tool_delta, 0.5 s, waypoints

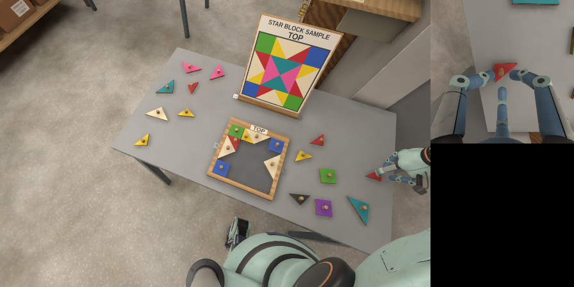R 601 658 174, 0 100 -1, -61 0 79, 31, tips 0 -23 146, 20 12 146, -20 12 146. Base. Head 21 67. Camera 714, 0 92 39, 100 0 0

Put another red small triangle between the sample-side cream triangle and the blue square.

R499499524500500499490t500504500i494497500m505497500 B500500500
